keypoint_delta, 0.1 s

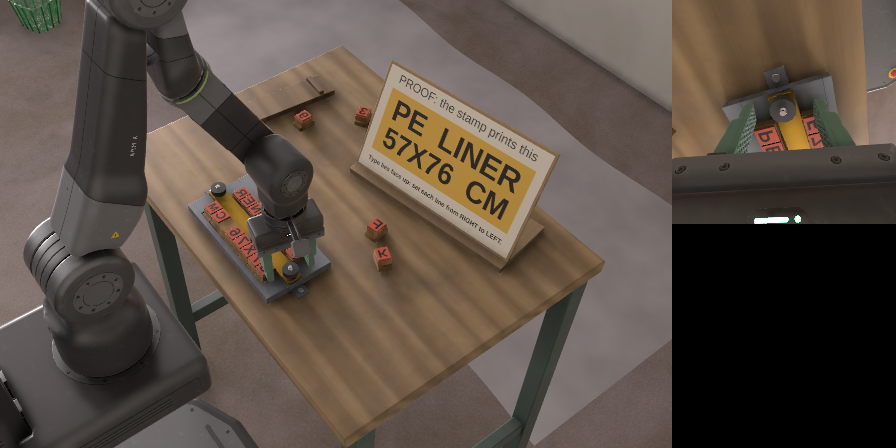R -80 1069 845, 1 100 1, -91 1 -41, 60. Base. Camera 1114, 0 75 66, 100 0 0

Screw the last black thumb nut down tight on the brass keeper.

R500489501500499499500499499 B500500500
